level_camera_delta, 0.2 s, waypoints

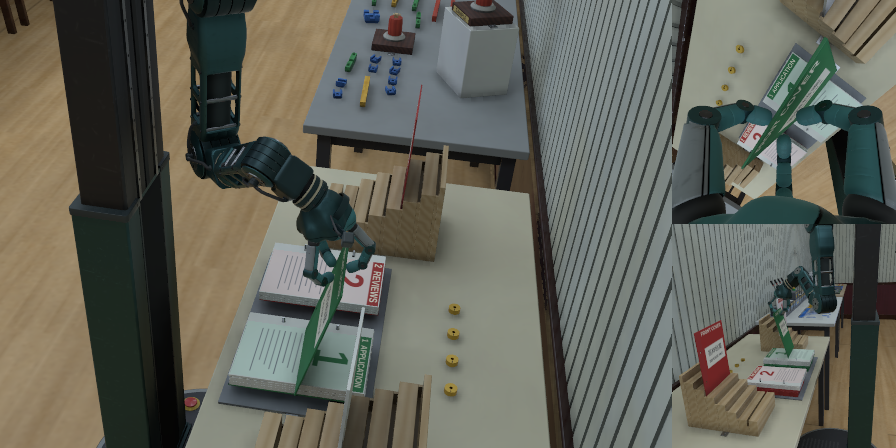R 55 882 1124, 25 97 -3, -97 25 9, 32, tips 0 -24 136, 21 12 136, -21 12 137. Base. Camera 1900, 3 57 82, 100 -6 0

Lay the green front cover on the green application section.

R500499500501500500499t500500500i500500500m501500500 B500500500
